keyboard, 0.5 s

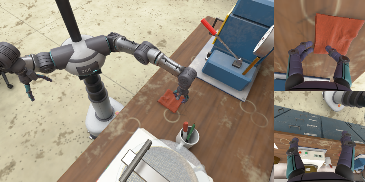R -374 513 342, 17 98 -6, 34 0 94, 83, tips 0 -50 96, 8 49 97, -8 49 97. L 226 684 398, 5 100 -4, -79 7 61, 25, tips 0 18 96, 8 -19 97, -8 -17 97. Camera 738, 1 84 55, 100 -1 0

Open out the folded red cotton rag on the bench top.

L> f3 x1 thumb 0 2 1 middle 0 -2 0
